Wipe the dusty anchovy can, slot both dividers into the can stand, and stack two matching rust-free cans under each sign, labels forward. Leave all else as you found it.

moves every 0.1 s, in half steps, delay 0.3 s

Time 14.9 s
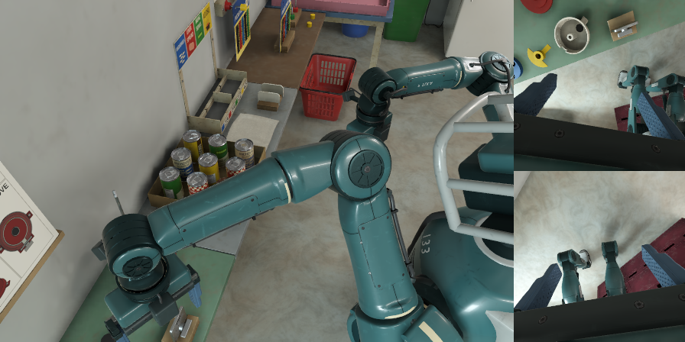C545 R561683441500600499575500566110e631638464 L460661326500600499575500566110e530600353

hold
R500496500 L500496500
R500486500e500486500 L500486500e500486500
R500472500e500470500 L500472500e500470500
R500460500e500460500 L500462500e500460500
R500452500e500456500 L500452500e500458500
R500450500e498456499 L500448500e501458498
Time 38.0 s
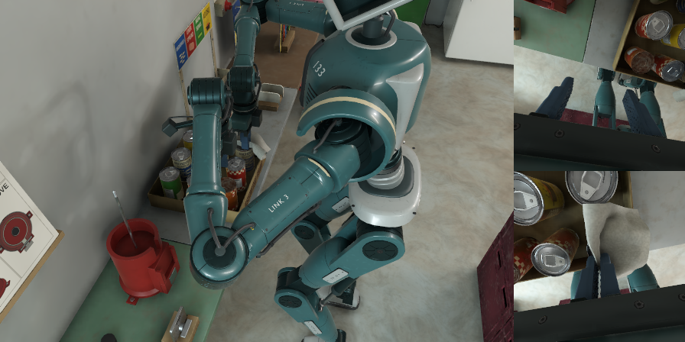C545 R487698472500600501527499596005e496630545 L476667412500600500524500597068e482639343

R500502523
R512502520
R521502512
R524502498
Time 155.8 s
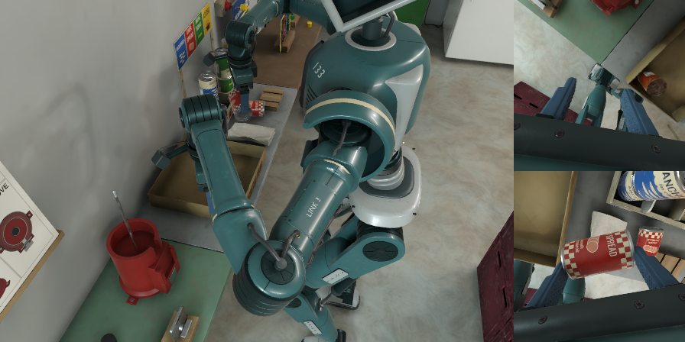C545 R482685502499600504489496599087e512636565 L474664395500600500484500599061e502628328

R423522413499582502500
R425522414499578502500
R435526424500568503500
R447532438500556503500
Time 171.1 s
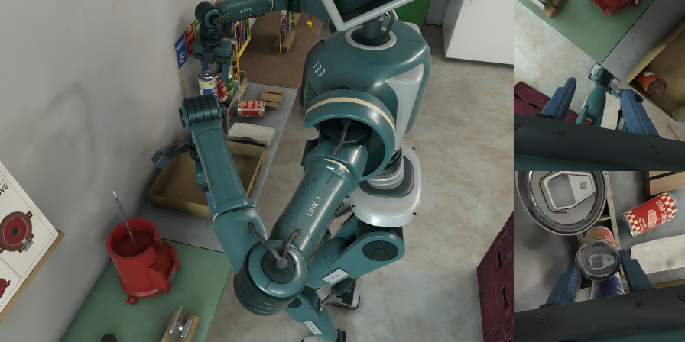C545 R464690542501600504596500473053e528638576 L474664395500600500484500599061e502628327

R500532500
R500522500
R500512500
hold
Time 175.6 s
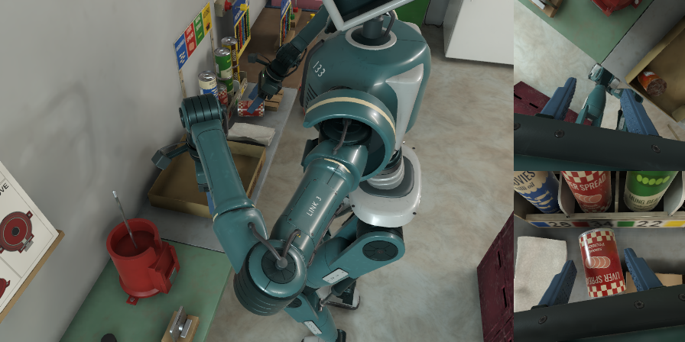C545 R489714540444583502503500600066e570638585 L474664395500600500484500599061e502628327

hold
hold
hold
hold
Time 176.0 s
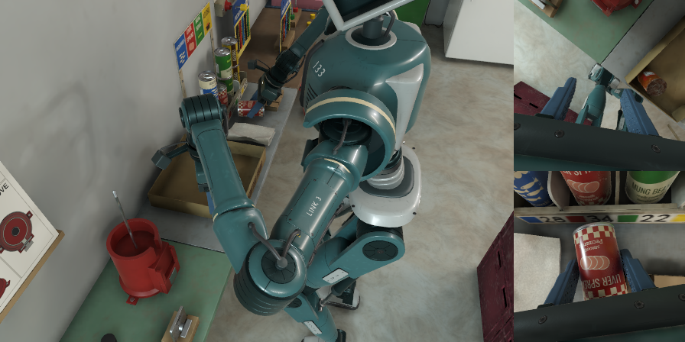C545 R489717540444583502503500600053e569639585 L474664395500600500484500599061e502628327

R500490500493506502500
R498474499481518505500
R498460499467532507500
R500450497455542506500
R498454496446548504500
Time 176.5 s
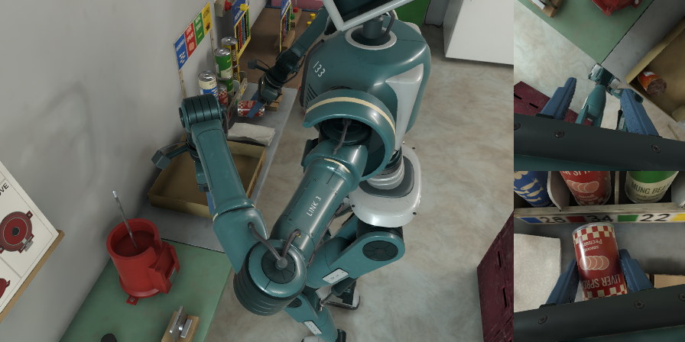C545 R489716540443582501507504600053e571638585 L474664395500600500484500599061e502628327

R496470495441550505500
R495488494438550502500
R494496495433552498500
R495500494431552494500
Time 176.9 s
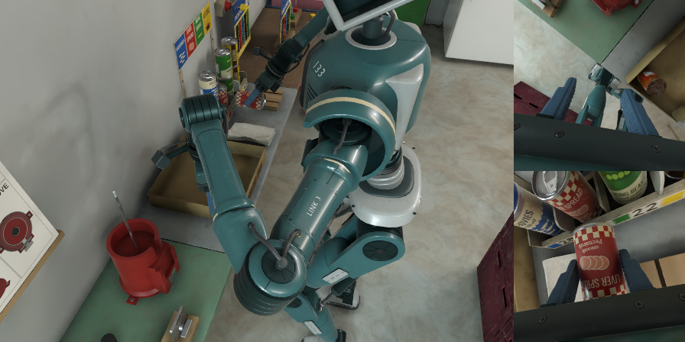C545 R489707539439579491538539584053e578633584 L474664395500600500484500599061e502628327

R498502493429552490500
R496500495427550486500
R496500495427548484500
R496500495435542483500
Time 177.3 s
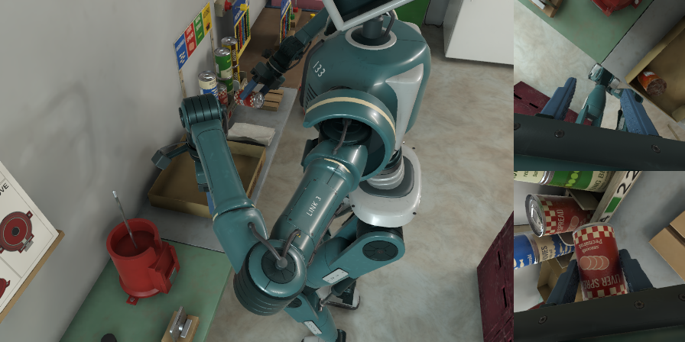C545 R487706538434572478564569534053e581631584 L474664395500600500484500599061e502628327

R498500496448532482500
R498498496454526484500
R498500496458524485500
R498500496464522485500
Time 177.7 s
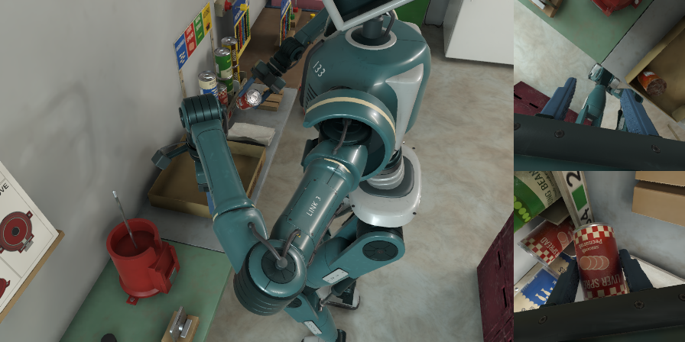C545 R487706537433565465574562474053e581631584 L474664395500600500484500599061e502628327

R500500497467518484500
R500500497467518484500
R498498496465518486500
R501502496465518483500
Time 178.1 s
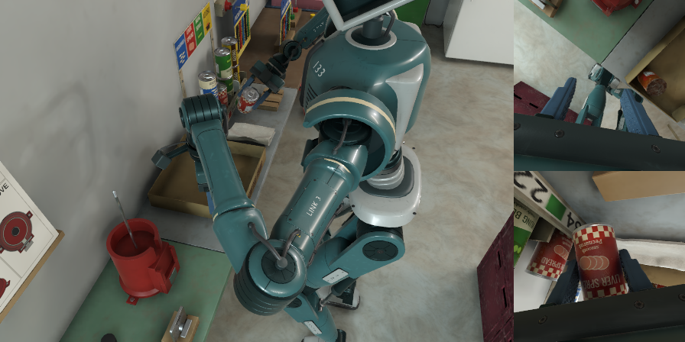C545 R486707536434562457573540445053e580632584 L474664395500600500484500599061e502628327

R500508497462520481500
R498516496469516484500
R500524497482510491500
R500518500491504495500
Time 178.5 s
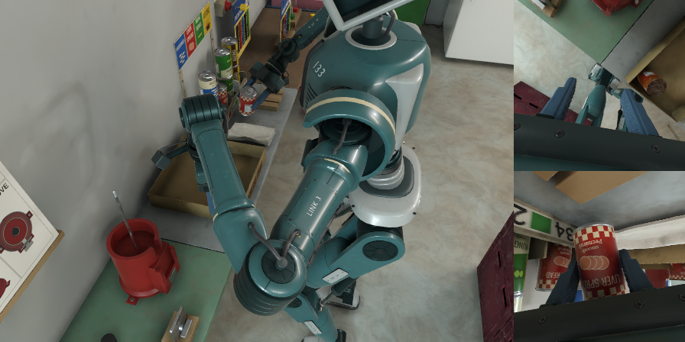C545 R486707535435558451568514428053e579633584 L474664395500600500484500599061e502628327

hold
R500500500
hold
hold
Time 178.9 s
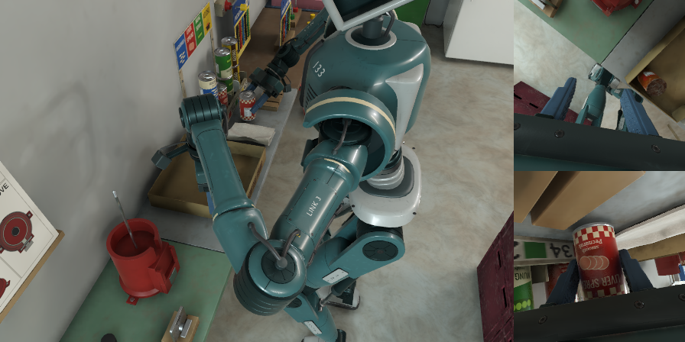C545 R486711535435555448563500423053e577635584 L474664395500600500484500599061e502628327

hold
hold
R501498498
hold
R501498498
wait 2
R500508500
R500514500500500500516
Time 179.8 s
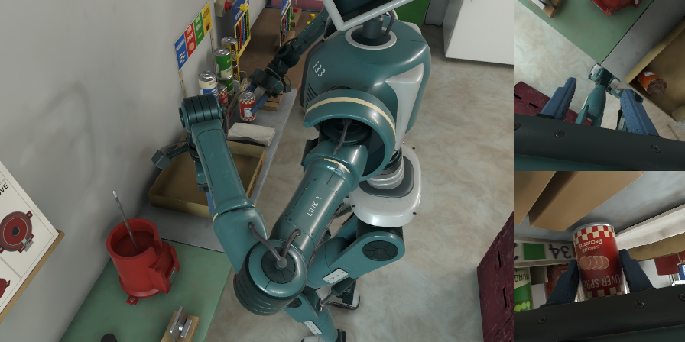C545 R486711535436556448563500423053e577635584 L474664395500600500484500599061e502628327

R500510500
hold
hold
R500498500
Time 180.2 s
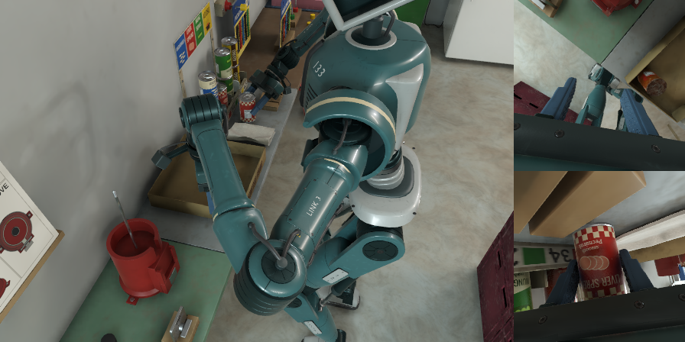C545 R486713535436556447563500423063e576636584 L474664395500600500484500599061e502628327

R502484501
R505466504
R508448506
R508438506
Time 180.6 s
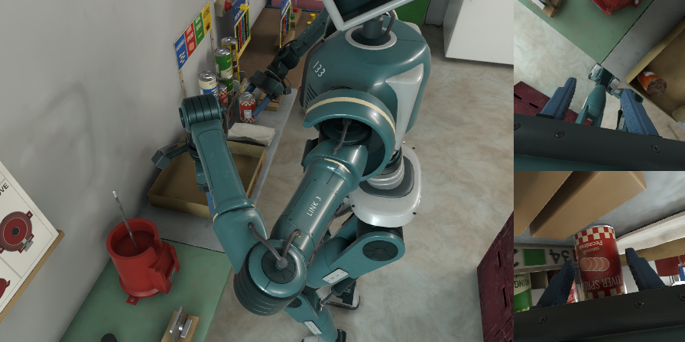C545 R486711535436556447563500423069e577635584 L474664395500600500484500599061e502628327

R508438506501496498500
R508444503505488496500
R505460496516470492500
R505478491531450489500
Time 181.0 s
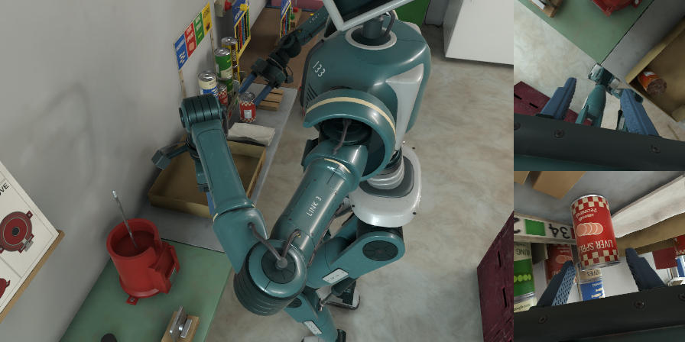C545 R488699536436556447564501423069e584629583 L474664395500600500484500599061e502628327

R502488494542438492500
R501488496548432497500
R501486496548430504500
R500488497545428507500
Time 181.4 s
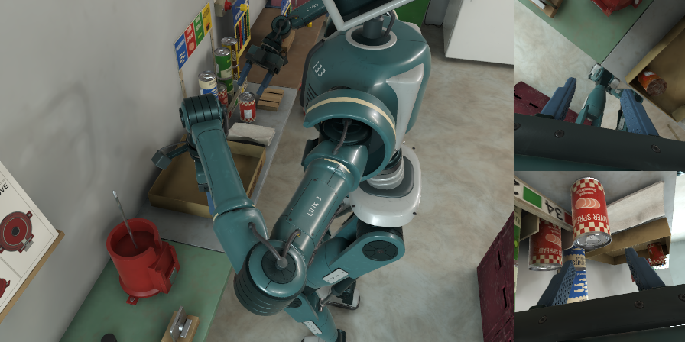C545 R489693535459572443586510451069e580630584 L474664395500600500484500599061e502628327

R501496498546422503500
R501504498550418498500
R499506502555414497500e404522494
R496506505556418500500
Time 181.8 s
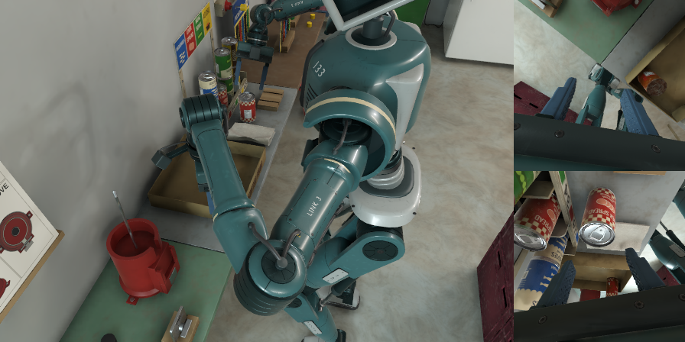C545 R489691534486589457597520510069e566637585 L474664395500600500484500599061e502628327

R495504504548432504500
R495504504534454506500
R496502502518476503500
hold
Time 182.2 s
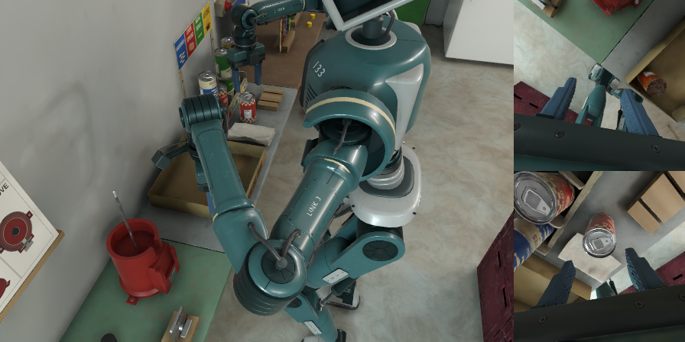C545 R488692535501600492573504569069e548641583 L474664395500600500484500599061e502628327

hold
hold
hold
hold
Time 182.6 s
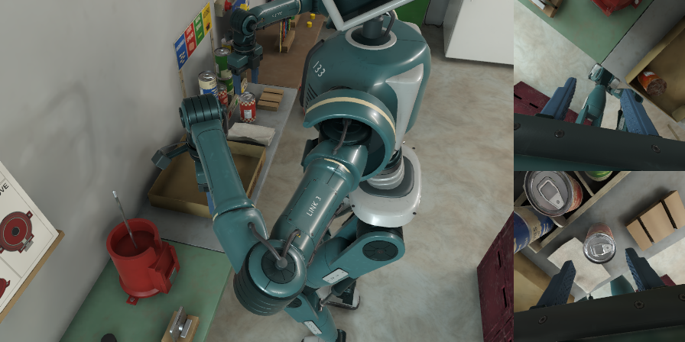C545 R488692535500600500565500576069e546641582 L474664395500600500484500599061e502628327

R502502501
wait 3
R500512500
R500528500500502500500
R498542499500504500500
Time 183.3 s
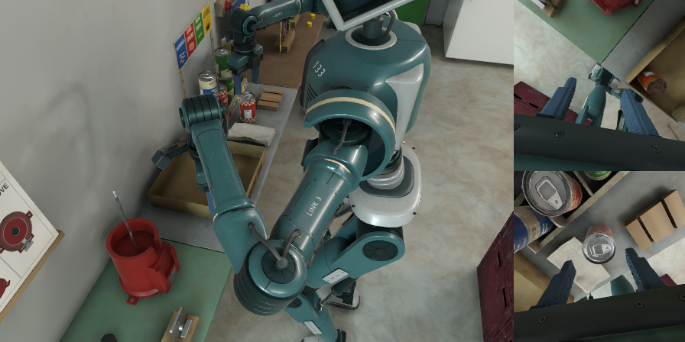C545 R488692536500600500565500576069e546641582 L474664395500600500484500599061e502628327

R498550499499504502500
R500544500
R502532501502500501473
R500518500
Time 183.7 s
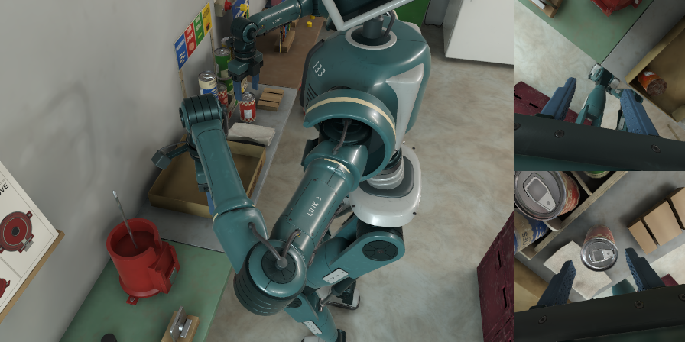C545 R488701535500600500566500575069e546644582 L474664395500600500484500599061e502628327

hold
hold
hold
hold
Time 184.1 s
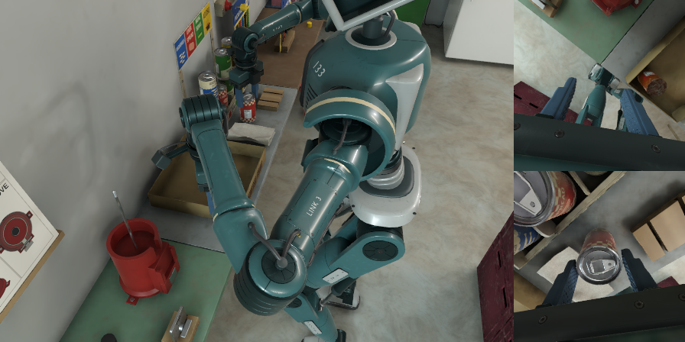C545 R488705536500600500566500575054e546645582 L474664395500600500484500599061e502628327

R500496500500504500500
R500484500500514500500
R499464502500528500500
R500440503498548499500
R499422502498564499500
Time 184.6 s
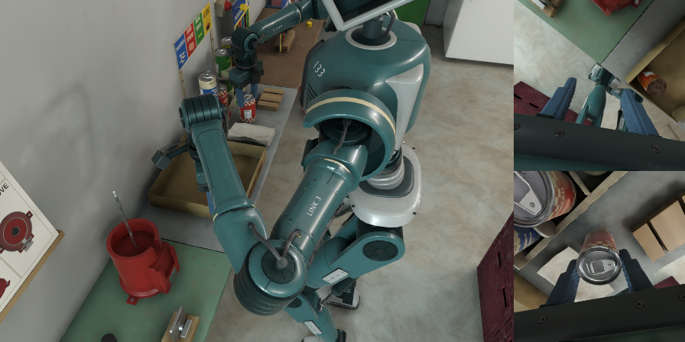C545 R488705536500600500568500573053e546645582 L474664395500600500484500599061e502628327

R498414503500572500500
R498414503500574500500
R495420504500568500500e489472501
R486430505500562500500
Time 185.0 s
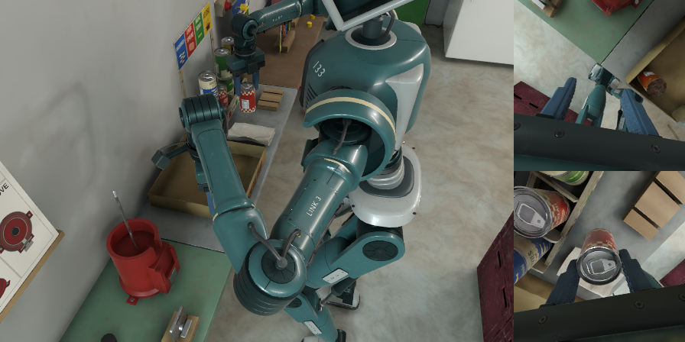C545 R488691536500600500591500541053e546641582 L474664395500600500484500599061e502628327

R475454509500546500500
R463476512500528500500
R452492513500518500500
R445500515500514500500
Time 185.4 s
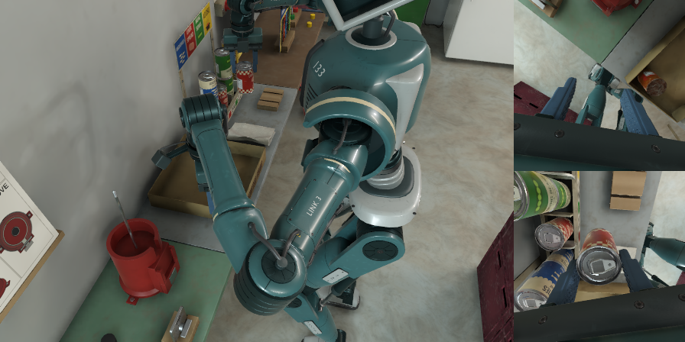C545 R485674537500600500600500492053e542636582 L474664395500600500484500599061e502628327

R442504516500512500500
R444504517500510503500
R452504513500508503500
R461502511500506500500
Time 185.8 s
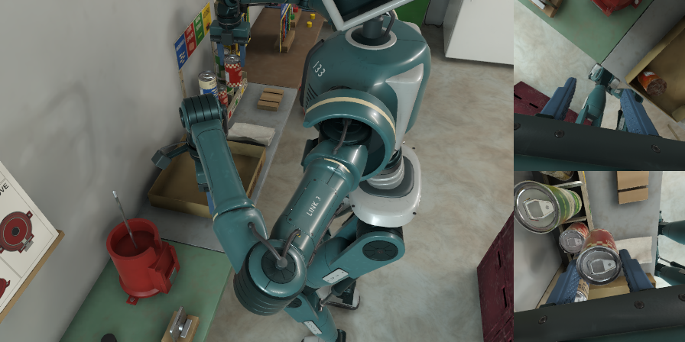C545 R475673540501600500598499478053e534637579 L474664395500600500484500599061e502628327

R478500506
hold
hold
hold
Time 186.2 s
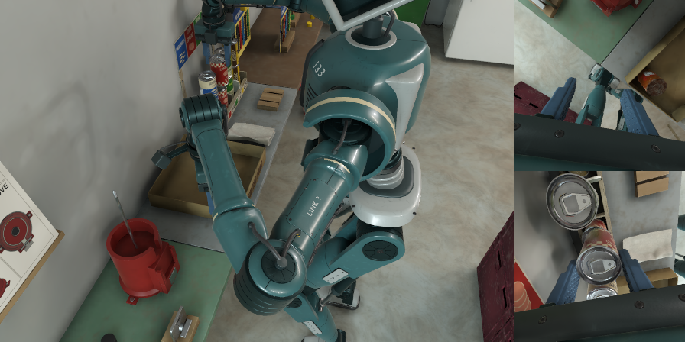C545 R465674543500600500596500473053e529637577 L474664395500600500484500599061e502628327

R500506500
R500512500
R500514500
R500514500
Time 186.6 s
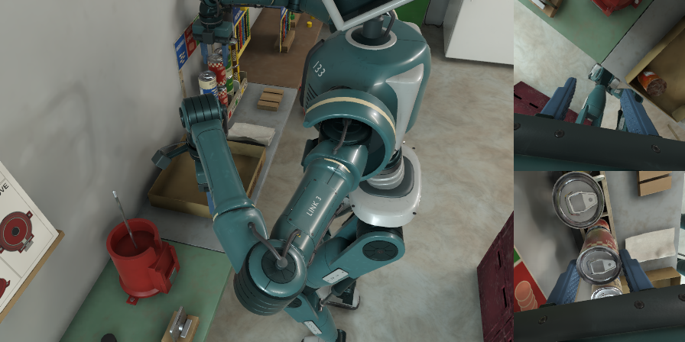C545 R465674543500600500596500473053e529637577 L474664395500600500484500599061e502628327

R498510499
R500506500500500500512
R501502498
hold
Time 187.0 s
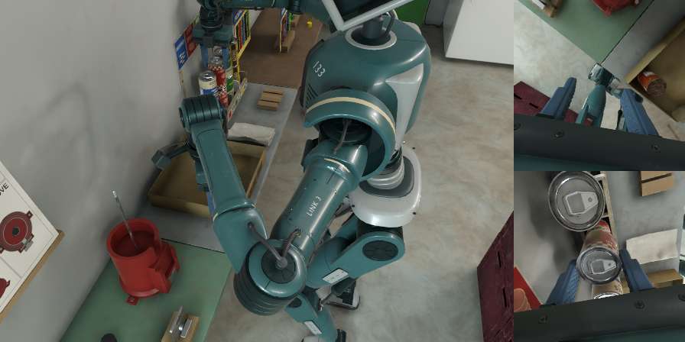C545 R464677543500600500596500473053e529638577 L474664395500600500484500599061e502628327

hold
hold
hold
R500484500
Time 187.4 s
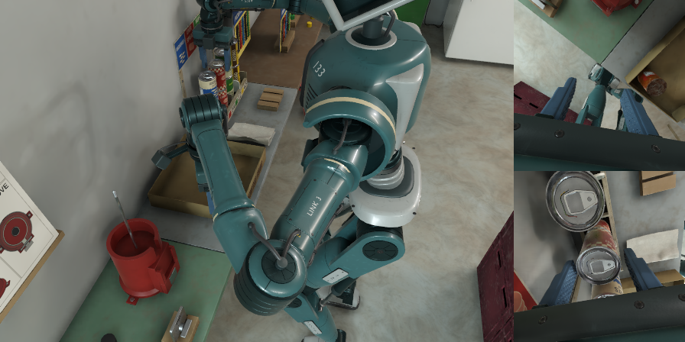C545 R465678543500600500596500473065e529639577 L474664395500600500484500599061e502628327

R500468500
R500456500
R500450500e499470502
R506452499e502460504
R515458497e509460507
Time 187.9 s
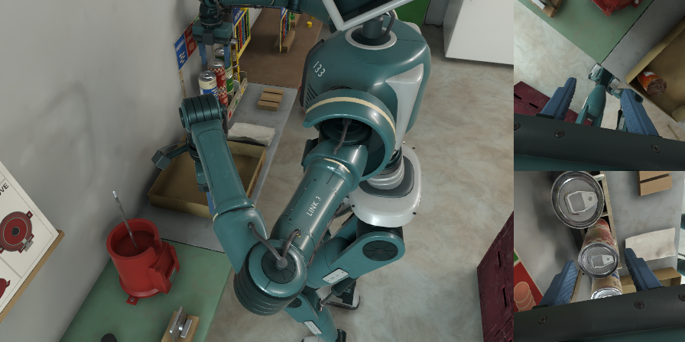C545 R465672543500600500596500473065e528636576 L474664395500600500484500599061e502628327

R541474489e527472514 Le502498501
R570490481e545486520
R591500474e557500524
R598500472500500500500e566496523
